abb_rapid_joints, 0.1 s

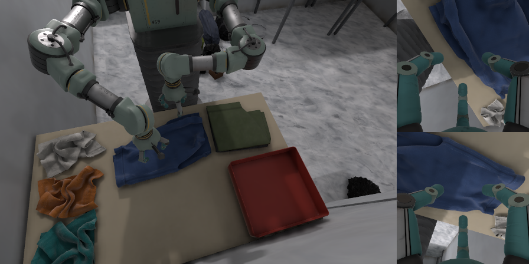R joints 102 26 -121 80 -96 80 -58, 576 -177 169, -1 0 -100, -11 -99 0, 70, tips 0 -43 146, 37 21 146, -37 22 146. L joints 84 8 -93 108 -134 108 71, 404 -38 164, 5 1 -100, 99 11 5, 70, tips 0 43 147, 37 -22 146, -37 -22 147. Torso joints 407. Base. Camera 885 -110 897, -41 16 -90, 28 96 5
T_ROB_R: MoveAbsJ [102.1,25.5,-120.8,79.9,-96.3,79.8,-58.5], vmax, fine, tool0;
T_ROB_R: g_MoveTo 70.1;
T_ROB_R: Set_thumb [0.0,-43.0,146.4];
T_ROB_R: Set_index [37.2,21.4,146.4];
T_ROB_R: Set_middle [-37.2,22.0,146.4];
T_ROB_L: MoveAbsJ [84.5,8.3,-93.0,107.8,-133.9,108.1,71.3], vmax, fine, tool0;
T_ROB_L: g_MoveTo 70.2;
T_ROB_L: Set_thumb [0.0,43.0,146.6];
T_ROB_L: Set_index [37.3,-21.8,146.5];
T_ROB_L: Set_middle [-37.2,-21.7,146.6];
Set_torso [407.2];
Set_base [0.0,0.0,0.0];

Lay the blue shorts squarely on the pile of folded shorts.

T_ROB_R: MoveAbsJ [101.7,24.3,-120.6,77.8,-95.5,79.7,-70.3], vmax, fine, tool0;
T_ROB_R: g_MoveTo 70.4;
T_ROB_R: Set_thumb [0.0,-42.8,146.3];
T_ROB_R: Set_index [37.2,21.3,146.4];
T_ROB_R: Set_middle [-37.1,22.0,146.4];
T_ROB_L: MoveAbsJ [84.6,6.3,-93.1,106.1,-134.2,108.1,71.6], vmax, fine, tool0;
T_ROB_L: g_MoveTo 70.3;
T_ROB_L: Set_thumb [0.0,43.7,146.1];
T_ROB_L: Set_index [37.0,-21.7,146.4];
T_ROB_L: Set_middle [-37.1,-21.6,146.7];
Set_base [0.0,0.2,0.0];
